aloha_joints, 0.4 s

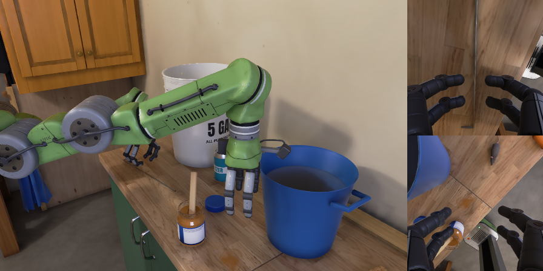R joints 36 58 38 15 123 144 -133, 575 -552 235, 0 0 -100, -75 -66 0, 74, tips 18 -45 146, 18 45 146, -18 45 146, -18 -45 146. L joints -16 23 27 64 117 151 145, 575 59 52, -1 0 -100, -98 -21 1, 28, tips 18 21 131, 18 -23 131, -18 -22 131, -18 25 131. Torso joints 734. Camera 211 -991 634, 48 78 -40, 84 -54 -3
[-0.271, 0.403, 0.470, 1.115, 2.044, 2.641, 2.525, 0.22, 0.018, 0.021, 0.131, 0.018, -0.023, 0.131, -0.018, -0.022, 0.131, -0.018, 0.025, 0.131, 0.623, 1.009, 0.659, 0.270, 2.151, 2.508, -2.329, 0.59, 0.018, -0.045, 0.146, 0.018, 0.045, 0.146, -0.018, 0.045, 0.146, -0.018, -0.045, 0.146, 0.734]

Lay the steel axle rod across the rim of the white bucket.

[-0.271, 0.433, 0.318, 1.156, 2.191, 2.457, 2.671, 0.17, 0.018, 0.019, 0.130, 0.018, -0.017, 0.130, -0.018, -0.017, 0.130, -0.018, 0.017, 0.130, 0.623, 1.009, 0.659, 0.270, 2.151, 2.508, -2.329, 0.59, 0.018, -0.046, 0.146, 0.018, 0.045, 0.146, -0.018, 0.045, 0.146, -0.018, -0.046, 0.147, 0.734]
